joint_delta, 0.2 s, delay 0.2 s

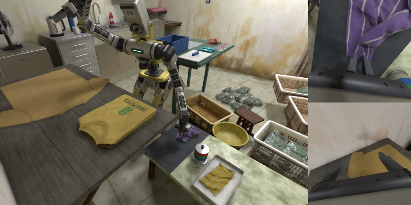R joints 130 33 -77 86 60 -106 -120, 515 -226 900, 81 -35 -46, -39 -92 1, 110. L joints -24 5 35 84 19 -68 -39, 141 430 49, 0 0 -100, 0 100 0, 16. Torso joints 266. Base. Camera 1018 773 1003, -68 -47 -56, -56 83 -2

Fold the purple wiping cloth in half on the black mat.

L522523502424514540478500 B500500500
